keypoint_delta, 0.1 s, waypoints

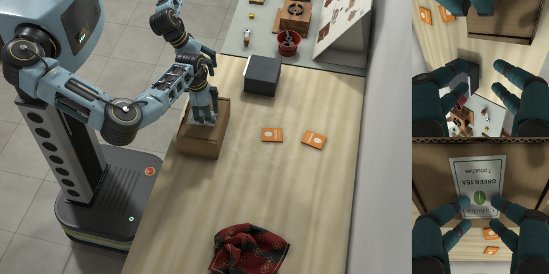R -35 1203 974, 20 98 -5, 23 0 97, 25, tips 19 -21 131, 19 21 131, -19 21 131, -19 -21 131. L -41 1138 1106, 52 85 -9, -82 53 22, 33, tips 18 25 131, 19 -24 131, -19 -25 131, -19 25 131. Base. Camera 1311, -3 80 59, 100 4 0

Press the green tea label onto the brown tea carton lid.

R501508500496500497498500506t499500500i500500501m500500500r500500500 L565479537464508498464527501i500501500m500501500r500500500 B500500500
